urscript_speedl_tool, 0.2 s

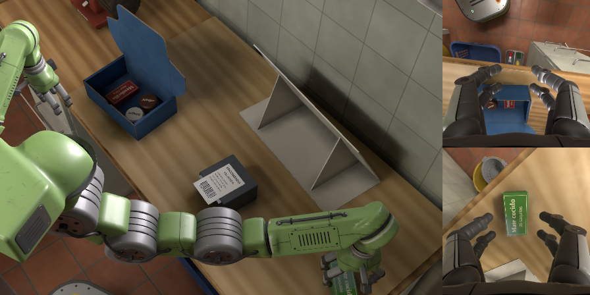R 292 1199 488, -1 100 1, -100 -1 -4, 78, tips 18 -47 147, 18 47 146, -18 47 147, -18 -47 146. L -470 1164 988, 8 99 7, -70 1 71, 50, tips 19 33 147, 18 -33 147, -18 -34 147, -18 34 146. Base. Camera 1298, 0 82 58, 100 0 0

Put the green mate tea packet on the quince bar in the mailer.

speedl(in_tool([-0.009, -0.011, 0.086, 0.03, 0.00, -0.03]), a=5) # right
rq_move(97) # right
set_thumb([0.000, 0.000, 0.000]) # right
set_index([0.000, 0.000, 0.000]) # right
set_middle([0.000, 0.000, 0.000]) # right
set_ring([0.000, 0.000, 0.000]) # right
speedl(in_tool([-0.001, -0.002, 0.000, 0.00, 0.00, 0.00]), a=5) # left
rq_move(154) # left
set_thumb([0.000, 0.000, 0.000]) # left
set_index([0.000, 0.000, 0.000]) # left
set_middle([0.000, 0.000, 0.000]) # left
set_ring([0.000, 0.000, 0.000]) # left
set_base([0.000, 0.000, 0.00])
